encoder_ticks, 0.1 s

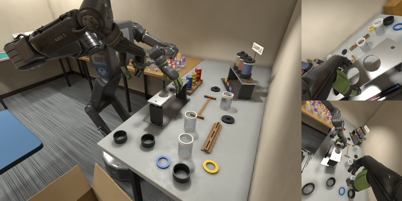R joints 125 81 -104 98 124 -83 -42, 403 -371 363, -1 0 -100, 46 89 0, 18, tips 15 30 124, 24 63 125, 6 63 125, -10 40 66, -21 39 60. L joints 62 12 -77 110 29 -98 74, 432 -53 149, -1 2 -100, -99 17 1, 75, tips 15 -3 125, 21 -92 125, 4 -92 125, -13 -92 121, -28 -89 109. Torso joints 465. Base. Camera 700 -810 573, -40 75 -53, 90 44 -6
3476,2972,862,3159,3455,1103,1565,18,15,30,124,24,63,125,6,63,125,-10,40,66,-21,39,60,2752,2181,1177,3296,2378,936,2889,75,15,-3,125,21,-92,125,4,-92,125,-13,-92,121,-28,-89,109,465,0,0,2048

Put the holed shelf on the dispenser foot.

3476,2973,862,3159,3455,1103,1565,18,15,30,124,24,63,125,6,63,125,-10,40,66,-21,39,60,2750,2181,1176,3299,2377,933,2891,59,15,-31,123,21,-78,125,4,-84,125,-12,-88,121,-28,-89,109,465,0,0,2048
